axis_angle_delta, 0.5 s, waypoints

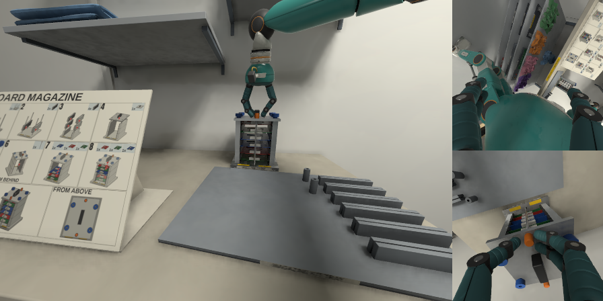R 470 -531 213, 11 -19 -97, 95 32 5, 21, tips 0 -20 145, 12 18 146, -12 19 147. L 94 362 85, 40 -71 -58, 61 -27 75, 126, tips 0 75 145, 12 -74 147, -12 -74 147. Base. Head -46 16. Camera 173 -67 230, 67 -69 -28, -72 -70 0

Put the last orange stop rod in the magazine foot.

right position: 0.1 0.1 1.9; rotation: -0.70 -0.71 -0.04 0.3; gripper: 3.9; thumb: 0.0 -1.3 0.0; index: 0.0 1.3 0.0; middle: 0.0 1.2 0.0
left position: 0.0 0.0 0.0
base: 0.0 0.0 0.0
